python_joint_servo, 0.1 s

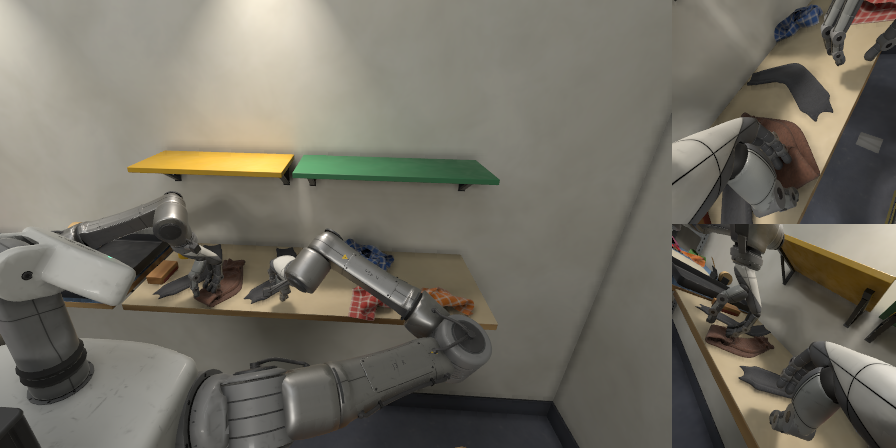R joints 46 72 -22 132 -115 65 -142, 523 -174 63, 30 16 -94, 82 46 34, 31, tips 15 27 134, 24 74 135, 6 75 135, -11 75 131. L joints 80 45 -53 103 -102 92 -136, 542 44 36, -24 12 -96, -86 43 27, 34, tips 15 -26 134, 25 -76 135, 7 -76 135, -11 -76 131. Torso joints 494. Base. Camera -238 -360 622, 91 4 -42, 5 -100 2
right.servo_j([0.805, 1.263, -0.386, 2.299, -2.014, 1.135, -2.476])
right.gripper.move(0.031)
right.move_thumb(0.015, 0.027, 0.134)
right.move_index(0.024, 0.074, 0.135)
right.move_middle(0.006, 0.075, 0.135)
right.move_ring(-0.011, 0.075, 0.131)
left.servo_j([1.389, 0.789, -0.922, 1.791, -1.787, 1.600, -2.377])
left.gripper.move(0.034)
left.move_thumb(0.015, -0.026, 0.134)
left.move_index(0.025, -0.076, 0.135)
left.move_middle(0.007, -0.076, 0.135)
left.move_ring(-0.011, -0.076, 0.131)
torso.move(0.494)
base.move(0.000, 0.000, 0.000)

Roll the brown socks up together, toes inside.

right.move_thumb(0.014, 0.027, 0.134)
left.servo_j([1.387, 0.792, -0.922, 1.803, -1.784, 1.603, -2.370])
left.gripper.move(0.033)
left.move_thumb(0.014, -0.026, 0.134)
